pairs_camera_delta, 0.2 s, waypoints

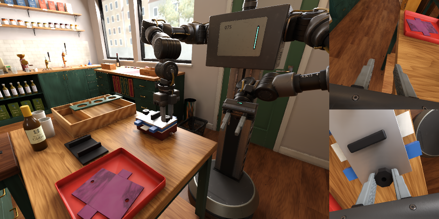R 11 37 668, 2 92 38, 76 -26 60, 30. L 233 71 532, -53 75 -39, -76 -23 60, 38. Camera 382, -2 -92 -38

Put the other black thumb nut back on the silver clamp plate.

R: position x=-1 y=+0 z=+2 rotation rx=+0.6 ry=+29.1 rz=+12.0 grip=-30 | L: position x=+0 y=+0 z=+0
